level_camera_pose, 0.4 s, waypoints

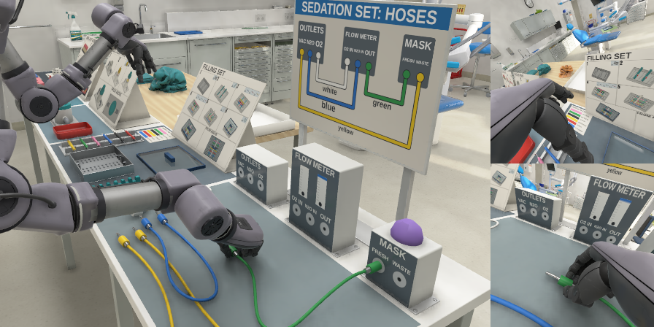R -23 543 790, -15 93 34, 83 -7 55, 10, tips 15 33 124, 22 60 125, 5 57 124, -11 40 61, -27 38 55. L -322 290 1410, 23 97 4, -10 6 -99, 96, tips 15 12 123, 26 -105 124, 5 -106 125, -16 -106 122, -40 -102 103. Base. Camera 1430, 0 39 92, 100 0 0
R494636448485593534583493555010t500500500i500500500m500500500r500500500l500500500 L420572602523597504490506401096t500500500i500500500m500500500r500500500l500500500 B500500500

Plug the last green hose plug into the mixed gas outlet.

R494633447485593534583494555000t502520492i499488496m500491496r500501496l500501497 L419572602
